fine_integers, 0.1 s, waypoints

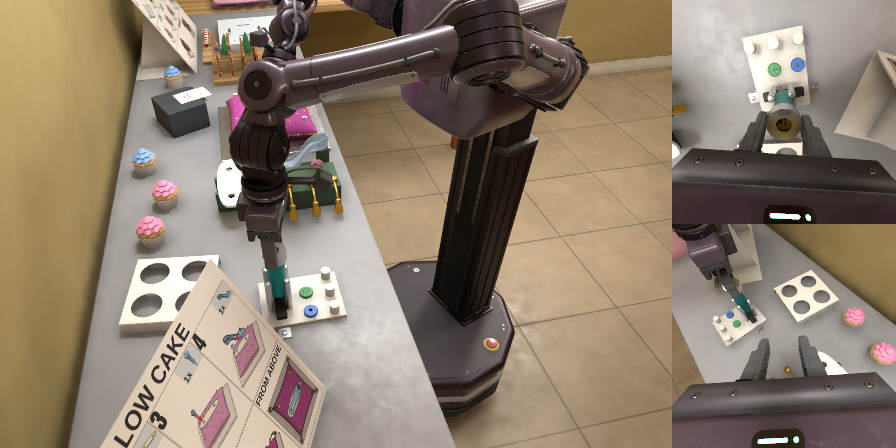R 506 -52 231, 59 43 -68, 59 -80 0, 36. L 592 164 142, 0 0 -100, 57 82 0, 41. Base. Camera 816 735 740, -39 -64 -66, -85 52 -1
50571,-5158,23054,-25385,-8376,-11034,3583,59176,16394,14195,-9431,-29951,-54,4104,0,0,0

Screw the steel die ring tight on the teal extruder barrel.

50601,-5075,23065,-25388,-8380,-11033,3583,59200,16368,14063,-18683,-25218,29,3202,-19,-2,0
